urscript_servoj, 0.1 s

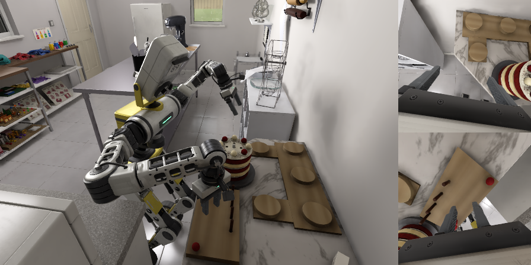R joints 113 57 -97 93 103 -101 -117, 452 -308 122, 0 1 -100, -44 -90 0, 36. L joints 151 67 -115 130 -80 88 64, 374 261 198, 50 4 -87, 9 -100 0, 110. Torso joints 309. Base. Camera 602 -732 676, -35 77 -53, 91 41 0
servoj([1.9703, 0.9994, -1.6958, 1.6308, 1.8040, -1.7658, -2.0393]) # right
rq_move(171) # right
servoj([2.6301, 1.1780, -2.0018, 2.2710, -1.3958, 1.5363, 1.1203]) # left
rq_move(0) # left
set_torso([0.309])
set_base([0.000, 0.000, 0.0000])

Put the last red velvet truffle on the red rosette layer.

servoj([1.9393, 1.1108, -1.7190, 1.6246, 1.7473, -1.7412, -2.1291]) # right
set_base([0.000, 0.000, 0.0002])
